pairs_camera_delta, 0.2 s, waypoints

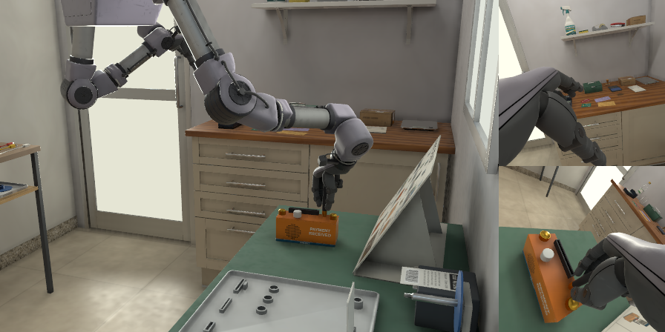R 200 100 1341, 2 97 26, -38 -23 90, 18, tips 15 30 124, 22 63 125, 5 63 125, -11 40 66, -27 38 59. L -183 -382 1813, 58 68 45, -13 63 -77, 96, tips 15 13 123, 26 -106 124, 5 -107 125, -16 -106 122, -40 -102 103. Base. Camera 550, -1 -97 -26

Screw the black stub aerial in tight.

R: position x=+0 y=-1 z=+0 rotation rx=-0.1 ry=-12.7 rz=-2.7 grip=-4 thumb thumb_x=+0 thumb_y=+3 thumb_z=+0 index index_x=+0 index_y=-4 index_z=+0 middle middle_x=+0 middle_y=-4 middle_z=+0 ring ring_x=+0 ring_y=+1 ring_z=-1 little little_x=+0 little_y=+1 little_z=+0 | L: position x=+0 y=+0 z=+0 rotation rx=-0.1 ry=+0.0 rz=+0.0 thumb thumb_x=-1 thumb_y=+0 thumb_z=+0 index index_x=+0 index_y=+1 index_z=+0
